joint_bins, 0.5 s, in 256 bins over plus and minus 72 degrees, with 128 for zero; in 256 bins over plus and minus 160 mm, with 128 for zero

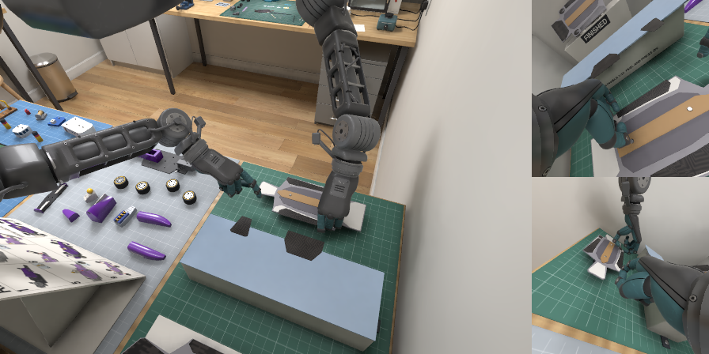R joints -24 29 -60 115 -57 -68 85, 209 -67 900, 19 -1 -98, 98 -9 19, 0, tips 33 78 95, 28 109 121, 6 40 64, -10 38 58. L joints 53 16 -95 71 81 -38 -40, 442 -51 885, 1 8 -100, -1 100 8, 13, tips 17 -27 106, 17 -66 107, 6 -44 74, -10 -40 66. Torso joints 732. Base. Camera 468 -461 1470, -27 62 -74, 92 38 -2

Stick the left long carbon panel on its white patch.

128 128 128 128 128 128 128 0 128 128 128 128 128 128 128 128 128 128 128 128 128 129 122 141 108 126 153 37 128 128 128 128 128 128 128 128 128 128 128 128 128 128 128 128
